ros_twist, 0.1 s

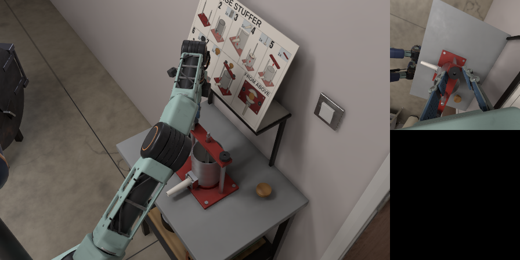R 556 329 246, 0 0 -100, 79 62 0, 44. Base. Camera 62 -400 1224, 37 53 -76, 83 -56 1

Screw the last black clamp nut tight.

twist: {linear: {x: -0.002, y: 0.001, z: -0.009}, angular: {x: 0.00, y: 0.02, z: 2.11}}
gripper: {position: 0.044}
cmd_vel: {linear: {x: 0.000, y: 0.000}, angular: {z: 0.00}}
